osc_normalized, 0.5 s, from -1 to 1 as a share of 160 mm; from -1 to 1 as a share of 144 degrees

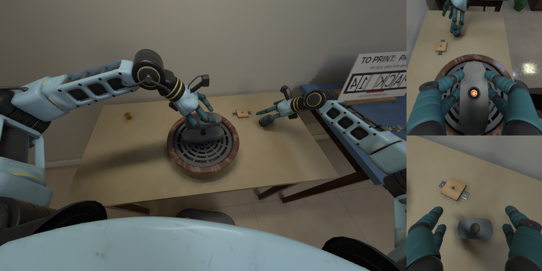R 632 -257 72, 47 39 -79, 65 -76 0, 107, tips 18 -61 131, 19 61 131, -19 61 131, -19 -61 131. L 431 34 218, 15 -59 -79, -97 -24 0, 34, tips 19 25 131, 19 -25 131, -19 -31 132, -19 31 132. Base. Head 7 56. Camera 125 8 564, 55 7 -83, 12 -99 0

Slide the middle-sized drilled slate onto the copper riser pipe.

[0.000, 0.000, 0.000, 0.000, 0.000, 0.000, -0.91, 0.000, 0.000, 0.000, 0.000, 0.000, 0.000, 0.000, 0.000, 0.000, 0.000, 0.000, 0.000, 0.000, 0.001, -0.272, 0.003, 0.001, 0.000, 0.39, 0.000, 0.000, 0.000, 0.000, 0.000, 0.000, 0.000, 0.000, 0.000, 0.000, 0.000, 0.000, 0.000, 0.000, 0.000, 0.000, 0.000]
